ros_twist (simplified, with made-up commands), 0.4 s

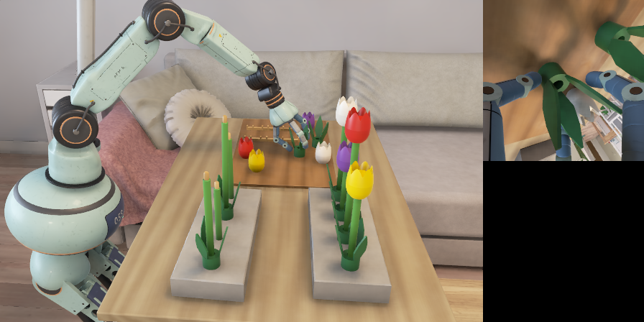R 602 218 55, 51 -5 -86, 85 -10 52, 61, tips 0 -38 146, 33 19 146, -34 20 146. Base. Camera 533 -1145 665, -8 89 -45, 100 8 -1

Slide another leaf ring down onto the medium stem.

twist: {linear: {x: 0.000, y: 0.000, z: 0.000}, angular: {x: 0.00, y: 0.00, z: 0.00}}
gripper: {position: 0.049}
thumb: {thumb_x: 0.000, thumb_y: 0.012, thumb_z: 0.000}
index: {index_x: -0.011, index_y: -0.005, index_z: 0.000}
middle: {middle_x: 0.011, middle_y: -0.007, middle_z: 0.000}
cmd_vel: {linear: {x: 0.000, y: 0.000}, angular: {z: 0.000}}
